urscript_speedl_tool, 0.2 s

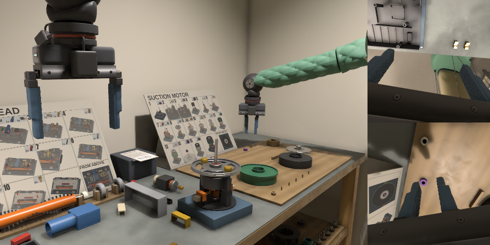R 299 291 1367, 0 100 -1, 97 0 -24, 28. L -163 98 489, 0 100 0, 79 0 62, 110. Base. Camera 1204, 0 18 98, 100 -1 0

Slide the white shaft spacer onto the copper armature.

speedl(in_tool([0.182, 0.021, 0.039, 0.00, 0.00, 0.00]), a=5) # right
rq_move(191) # right
speedl(in_tool([0.000, 0.000, 0.000, 0.00, 0.00, 0.00]), a=5) # left
rq_move(0) # left
set_base([0.000, 0.000, 0.00])
